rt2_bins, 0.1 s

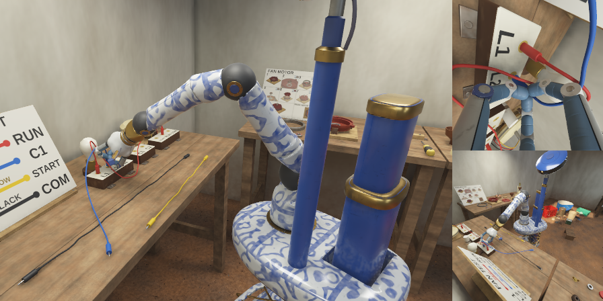R 624 334 80, 74 19 -64, 62 15 77, 1, tips 0 -7 131, 9 3 134, -8 3 134. Base. Camera -370 763 542, 64 -66 -39, -71 -70 3

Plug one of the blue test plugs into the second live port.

0 128 128 126 128 128 128 255 128 128 128 128 128 128 128 128 128 128 128 128
